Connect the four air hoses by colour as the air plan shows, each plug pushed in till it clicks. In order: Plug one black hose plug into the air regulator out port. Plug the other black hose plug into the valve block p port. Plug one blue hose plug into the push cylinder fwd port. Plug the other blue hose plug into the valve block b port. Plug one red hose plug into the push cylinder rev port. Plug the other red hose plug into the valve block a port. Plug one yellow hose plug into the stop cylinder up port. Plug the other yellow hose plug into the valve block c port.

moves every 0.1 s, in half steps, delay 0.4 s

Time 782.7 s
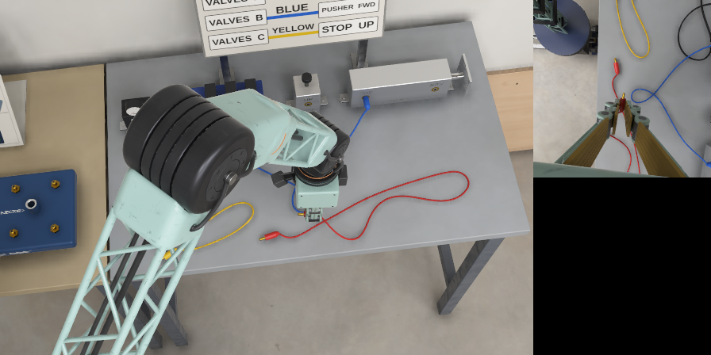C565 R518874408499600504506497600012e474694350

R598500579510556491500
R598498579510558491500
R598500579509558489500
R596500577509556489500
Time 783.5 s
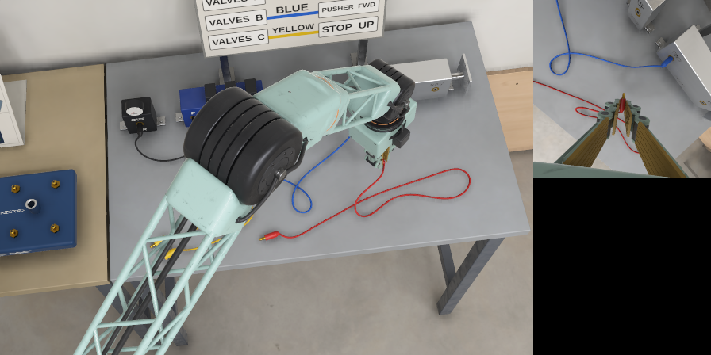C565 R556872440510599509575486565012e488715362

R591508580505542488500
R582512577505536488500
R564520571505528488500
R542526565503522489500
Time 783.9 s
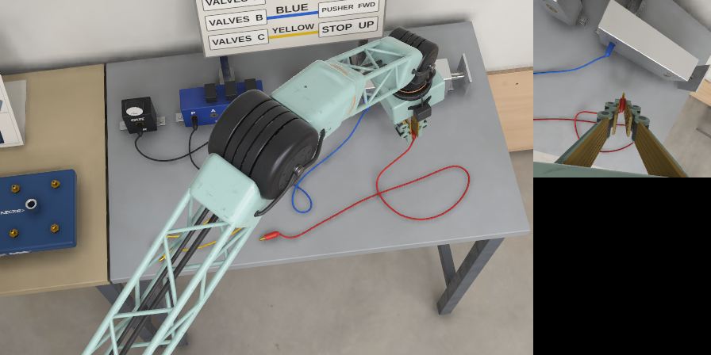C565 R575872456517598506592482534012e494733371

R521530551503512492500
R507526537
R500516518
hold
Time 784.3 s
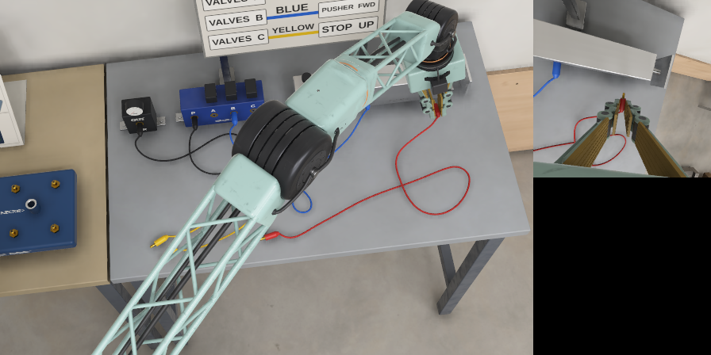C565 R588875471522598502597478513012e499757381

R500502500501500499500
hold
hold
R500500506
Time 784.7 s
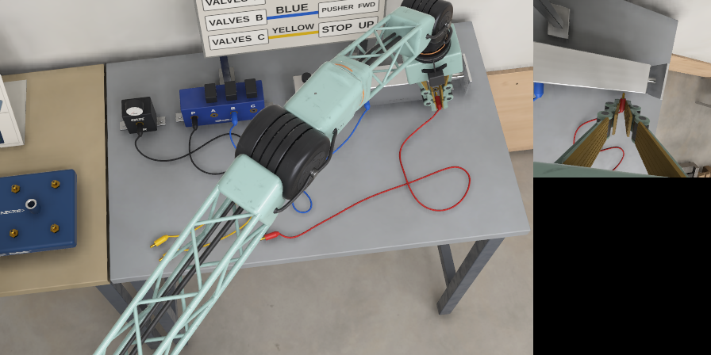C565 R589878476524597502596475511012e498763384

R501500513
R500502518
R499502520
R497500521
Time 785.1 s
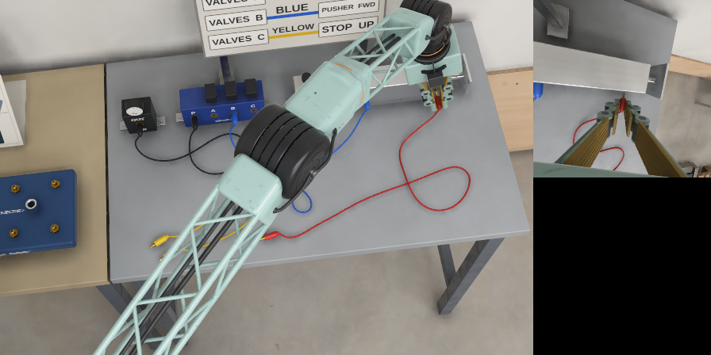C565 R589878476525597503596475511012e498763384

R496500522
R497502524
R499502523
hold
